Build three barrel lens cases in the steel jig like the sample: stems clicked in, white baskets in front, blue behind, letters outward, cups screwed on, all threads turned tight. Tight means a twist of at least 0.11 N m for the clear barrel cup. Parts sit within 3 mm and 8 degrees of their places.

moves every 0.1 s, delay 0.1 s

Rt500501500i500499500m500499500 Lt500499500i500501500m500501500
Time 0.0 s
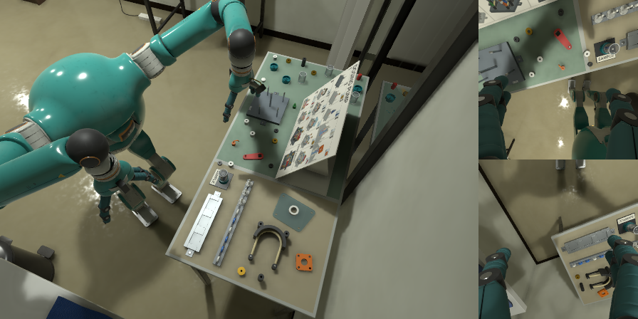C560 R432675319500600500565500576126t500425646i512574647m488574647e362637301 L503683407500600500436499423126t500575645i512426647m488426647e488646477

R496502500t500509500i500491500m500491500 L502501504t500491500i500509500m500509500
R489504500t500512500i500488500m500488500 L504503511500501500500t500488500i500512500m500512500
R480508500t500511500i500489500m500489500 L507505521t500489500i500511500m500511500
R471512501t500508499i500490499m500490499 L510508530500502500500t500492500i500511500m500511500
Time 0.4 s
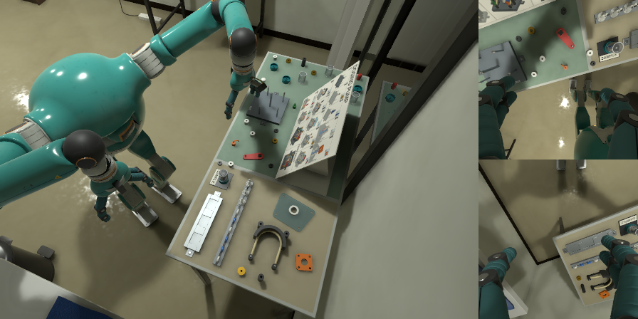C560 R427677319500600500565500576109t500436646i512562647m488562647e358638299 L505684411500600499435499424109t500564646i512438647m488438647e488648481

R467516501t500506500i500489500m500489500 L514510539500504500500t500493500i500511500m500511500
R467518500t500506500i500489500m500489500 L518512548500505500500t500494500i500511500m500511500
R472518500t500506500i500488500m500488500 L520514553500506500500t500494500i500511500m500511500
R479516500t500507500i500489500m500489500 L520514554501507500500t500494500i500511500m500511500
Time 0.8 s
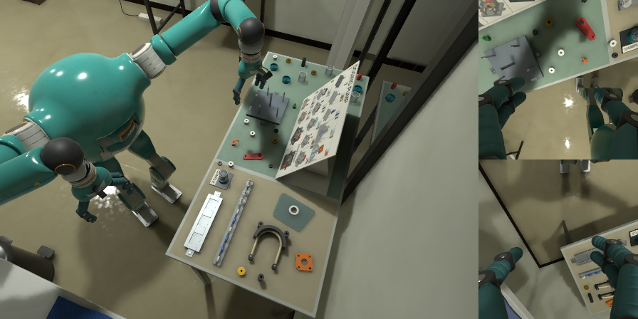C560 R414685319501600500565500576088t500444646i512549647m488549647e345642295 L512690432500600499430499429088t500556646i512450647m488450647e483657497

R487513500t500508500i500489500m500489500 L520514554501507500500t500493500i500511500m500511500
R494511500t500508500i500488500m500488500 L520514555501507500500t500492500i500510500m500510500
R498507500t500509500i500488500m500488500e497499501 L520514555501508499500t500491500i500505500m500505500
Rt500509500i500488500m500488500 L521514554501509499500t500491500i500504500m500504500
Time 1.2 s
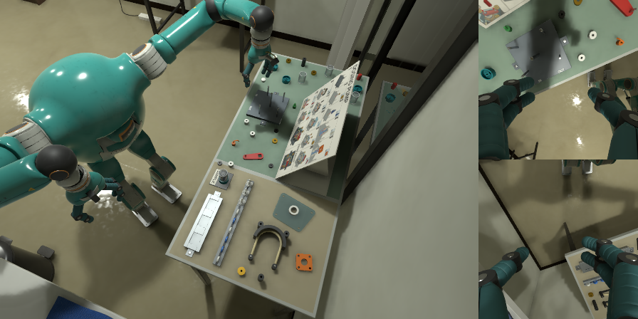C560 R410689319500600500565500576065t500453646i512535647m488535647e341644294 L520696456500600499422499437068t500547646i512462647m488462647e476665510

Rt500509500i500488500m500488500 L520514554500509500500t500491500
Rt500511500i500487500m500487500 L520514554500509500500t500500499i500504499m500504499
Rt500512500i500494500m500494500 L520514554501509500500t500491498i500510498m500510498
Rt500512500i500494500m500494500 L521514554501509500500t500497500i500502500m500502500
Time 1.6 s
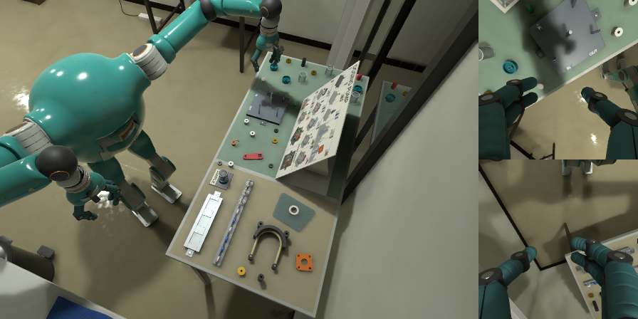C560 R410689319500600500565500576039t500466646i512522647m488522647e341644294 L529702480499600499414499449057t500540645i512466646m488466646e469669517

Rt500513500 L521516553501508499500t500489499i500505500m500505500
Rt500503499i500496499m500496499 L520519554501508499500t500500501i500495501m500495501
Rt500511496i500490497m500490497 L518524549501508499500
Rt500503499i500498499m500498499 L516529543500506499500
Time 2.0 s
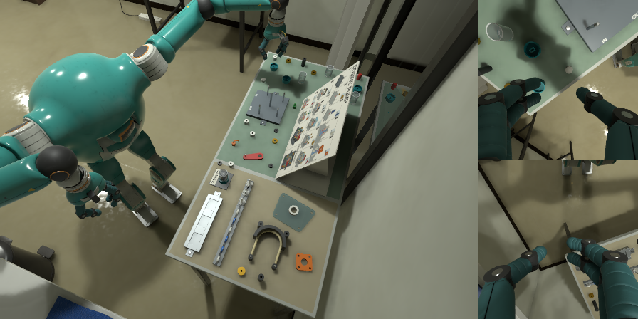C560 R410689319500600500565500576024t500476645i512517646m488517646e341644294 L537711503500600500409500459052t500535646i512466647m488466647e466669519

Rt500510497i500495498m500495498 L512533534500505500500t500502500
Rt500500502i500505502m500505502 L509534524501504500500
Rt500500501i500501500m500501500 L506531514501503499500
Rt500497502i500504501m500504501 L503527508500502499500
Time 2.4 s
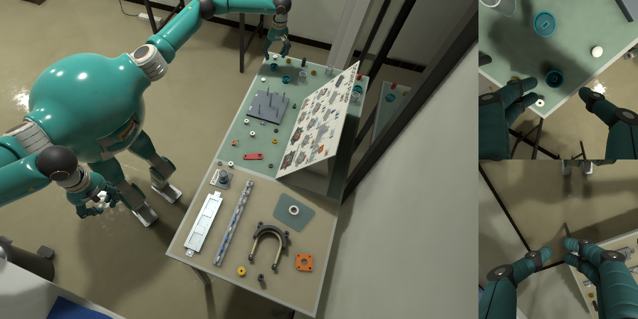C560 R410689319500600500565500576018t500481645i512516646m488516646e341644294 L541725515500600500406500465055t500537646i512464647m488464647e466669519

L501520504
L501513501
L500507500
L500503499
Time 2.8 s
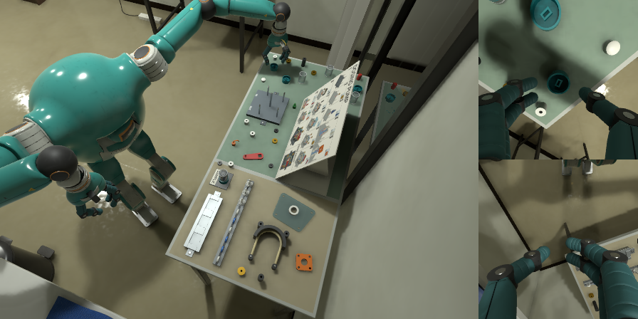C560 R410689319500600500565500576021t500480645i512518646m488518646e341644294 L541732516500600500406500466056t500537646i512464647m488464647e466670519

hold
hold
hold
L499504500t500495500i500505500m500505500
L498509500
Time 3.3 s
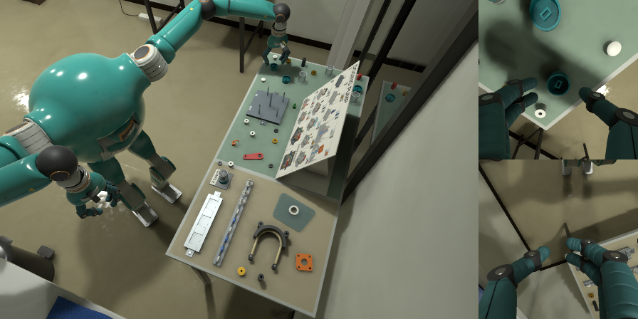C560 R410689319500600500565500576021t500480645i512518646m488518646e341644294 L541733516500600500406500466054t500536646i512465647m488465647e466670519

L499512500t500495500i500505500m500505500e500505501
L500512500t500495500i500505500m500505500
L500509500t500495500i500505500m500505500
L499506500t500494500i500505500m500505500
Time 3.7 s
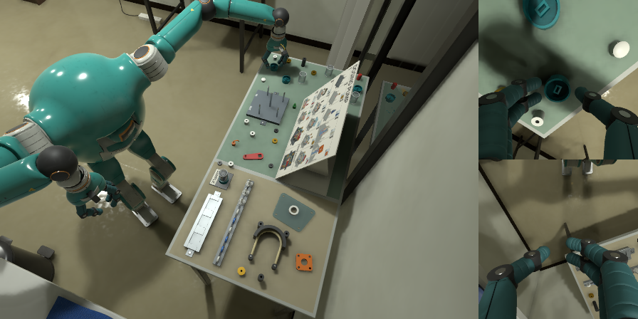C560 R410689319500600500565500576021t500480645i512518646m488518646e341644294 L541737516500600500406500465041t500530646i512471647m488471647e466671519

L500503500t500494500i500505500m500505500
Lt500494500i500505500m500505500
Lt500494500i500505500m500505500
Lt500499500i500502500m500501500
Lt500494498i500504499m500504499
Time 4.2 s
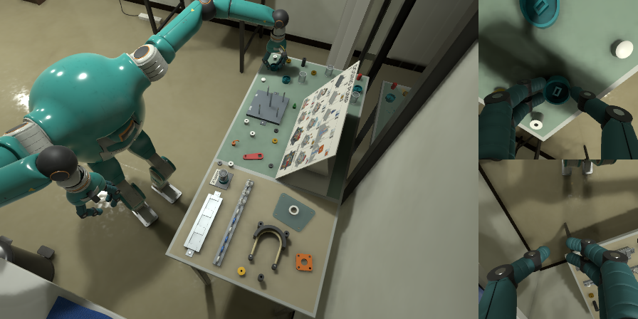C560 R410689319500600500565500576021t500480645i512518646m488518646e341644294 L541738516500600500406500465032t500525646i512476647m488475647e466671519

Lt500489496i500507497m500508497
L500499500t500485495i500510497m500511497
L500493500i500510497m500511497
L499485499500501500500i500511497
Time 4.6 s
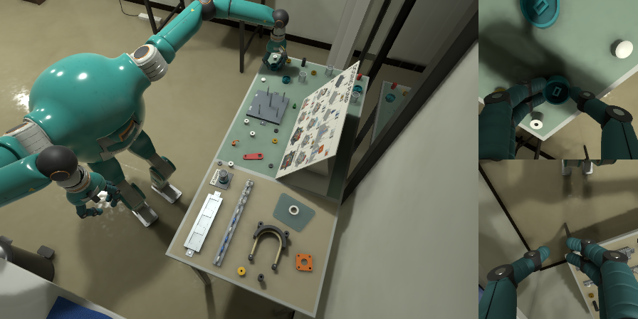C560 R410689319500600500565500576021t500480645i512518646m488518646e341644294 L541737516500600500406500465030t500523645i512476646m488476647e466671519

L497475495m500511497
L493467489500501500500
L486465476e492499506
L478467463500502501500e490502507
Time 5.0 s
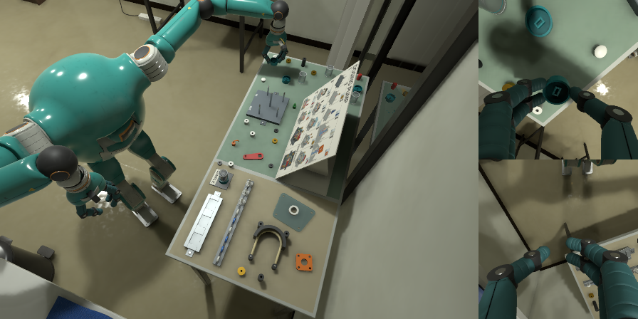C560 R410689319500600500565500576021t500480645i512518646m488518646e341644294 L538724510500600500406500467030t500523645i512477646m488476647e463670521

L473475455e489502507
L470483449500502500500e493503505
L468490446500503500500e496502503
L467495445499503501500e500500500
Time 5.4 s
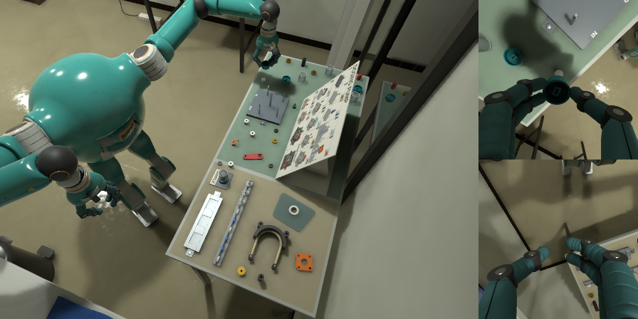C560 R410689319500600500565500576021t500480645i512518646m488518646e341644294 L525715489501600501404501471030t500523645i512477646m488476647e460671523

L466499445499503502500e504497497
L467501445499503501500e510497493
L468501444499503501500e515495489
L468501444499504501500e519493485
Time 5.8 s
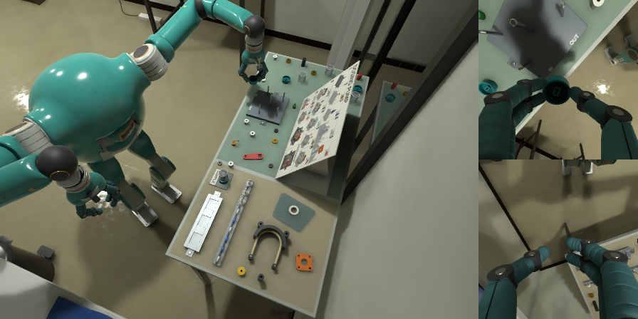C560 R410689319500600500565500576021t500480645i512518646m488518646e341644294 L512715464501600500403501475030t500523645i512477646m488476647e464669521

L469501443499504501500e524492480
L472500443499504501500
L473501443499504501500
L474501443499503501500
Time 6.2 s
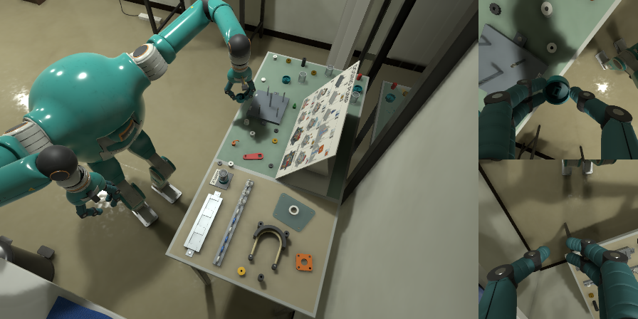C560 R410689319500600500565500576021t500480645i512518646m488518646e341644294 L500715439501600500402501481030t500523645i512477646m488476647e476664510

L476500442499503501500
L477500441499504501500
L479501441499504501500
L480501441500504500500e521485441
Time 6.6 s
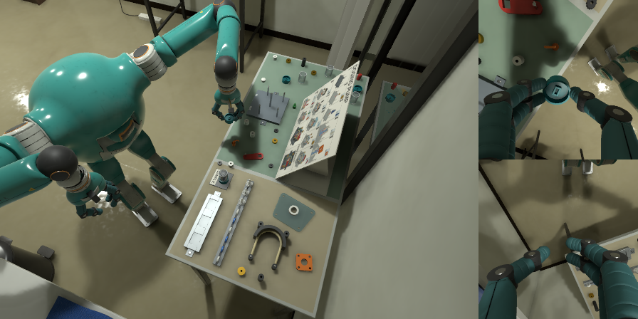C560 R410689319500600500565500576021t500480645i512518646m488518646e341644294 L490715413500600500401500486030t500523645i512477646m488476647e489658488

L482500440499504500500e515485438
L483499439499504500500e511489438
L485500439499503500500e506492437
L486501439499503500500e501495437
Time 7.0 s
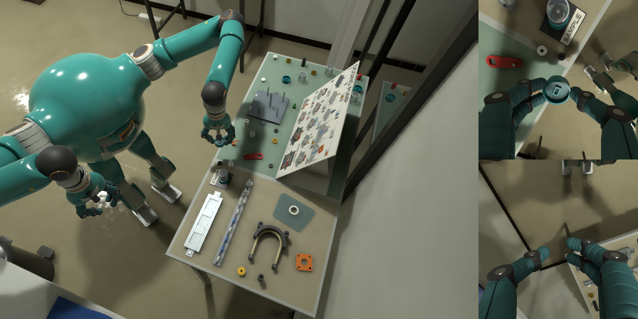C560 R410689319500600500565500576021t500480645i512518646m488518646e341644294 L483715386500600500400500492030t500523645i512477646m488476647e495653460

L487500439499503500500e496498437
L487501438499503500500e491499439
L488503439499503500500
L488505439499503500500
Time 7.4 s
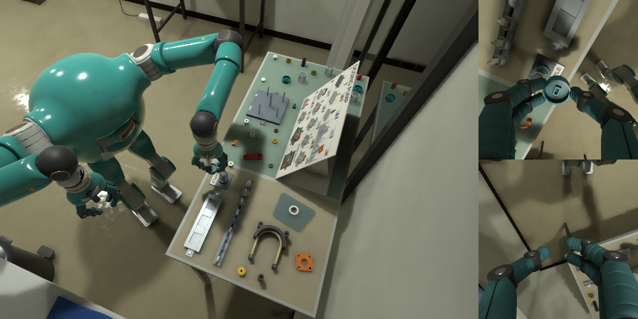C560 R410689319500600500565500576021t500480645i512518646m488518646e341644294 L477716358500600500400500496030t500523645i512477646m488476647e491653432

L489509442499503500500
L489514445
L491520454499502499500
L494523465
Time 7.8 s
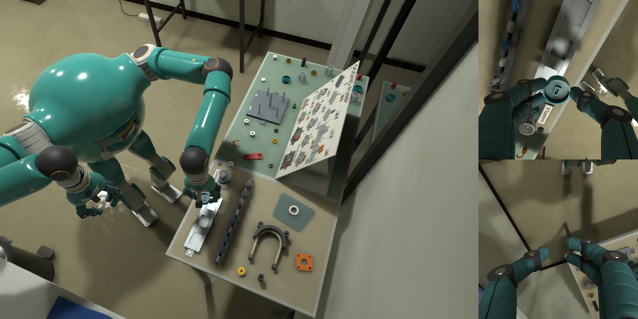C560 R410689319500600500565500576021t500480645i512518646m488518646e341644294 L472721335500600500400500500030t500523645i512477646m488476647e483659409

L497524477
L498523487
L500518494500501500500
L500512498
